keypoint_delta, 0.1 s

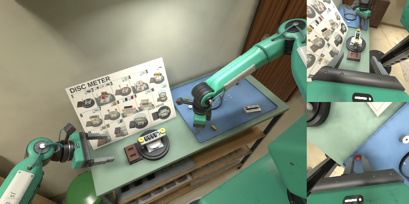R 150 736 452, -2 99 -10, 20 10 97, 25. L -211 604 303, 75 57 34, 41 0 -91, 88. Base. Camera 763, -5 76 64, 100 7 0

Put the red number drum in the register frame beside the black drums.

R500501501500500503498499493 L500500500 B500500500
